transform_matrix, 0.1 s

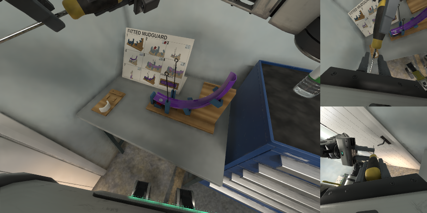R 370 171 1224, -62 75 -22, 68 37 -63, 29. L 318 228 1216, 64 7 -76, -57 -62 -54, 25. Base. Head 9 51. Camera 115 12 1265, 62 10 -78, 16 -99 0
right matrix: 0.393 0.681 -0.618 0.370 0.542 0.371 0.754 0.171 0.743 -0.631 -0.223 1.224; gripper: 0.029
left matrix: 0.516 -0.569 0.640 0.318 -0.779 -0.622 0.075 0.228 0.356 -0.537 -0.765 1.216; gripper: 0.025
base: 0.000 0.000 0.000
head: 0.159 0.892

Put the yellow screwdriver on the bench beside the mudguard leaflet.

right matrix: 0.394 0.680 -0.618 0.370 0.540 0.373 0.754 0.171 0.744 -0.631 -0.221 1.225; gripper: 0.019
left matrix: 0.516 -0.568 0.641 0.320 -0.779 -0.623 0.075 0.228 0.356 -0.538 -0.764 1.213
